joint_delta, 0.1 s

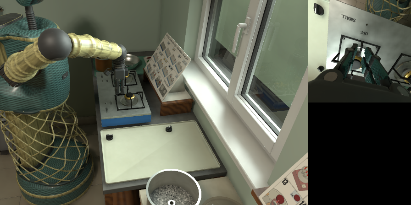R joints 129 28 60 126 -66 -63 58, 534 -3 176, 1 0 -100, -44 90 0, 22. Torso joints 555. Base. Camera 983 -1243 1006, -16 81 -57, 97 23 5

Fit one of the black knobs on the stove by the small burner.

R498515514460520464425526 B500500500
